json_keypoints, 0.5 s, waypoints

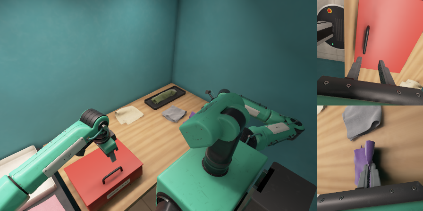R 384 -452 72, 41 34 -85, -1 -93 -37, 4. L 404 172 214, 1 -14 -99, 100 1 1, 39. Base. Camera -63 374 841, 56 -56 -61, -69 -72 3
{"right": {"points": [335.0, -491.9, 174.1, 384.5, -440.4, 76.9, 384.2, -463.0, 67.9]}, "left": {"points": [402.5, 189.2, 332.2, 433.7, 172.0, 213.9, 374.2, 171.7, 213.2]}, "base": [0.0, 0.0, 0.000]}

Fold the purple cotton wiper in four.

{"right": {"points": [331.8, -547.3, 137.0, 381.0, -490.9, 42.4, 380.8, -512.9, 32.3]}, "left": {"points": [402.5, 189.2, 332.3, 433.7, 172.0, 213.9, 374.3, 171.7, 213.2]}}
